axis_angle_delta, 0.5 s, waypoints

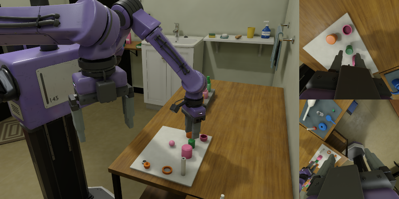R 556 -150 329, 0 0 -100, -36 -93 0, 94. L 504 281 77, 0 0 -100, 89 -45 0, 40. Base. Camera 921 -404 595, -62 66 -43, 74 67 -3

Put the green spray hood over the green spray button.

right position: 0.0 0.0 0.0
left position: 0.1 -0.1 -3.5
base: 0.0 0.0 0.0
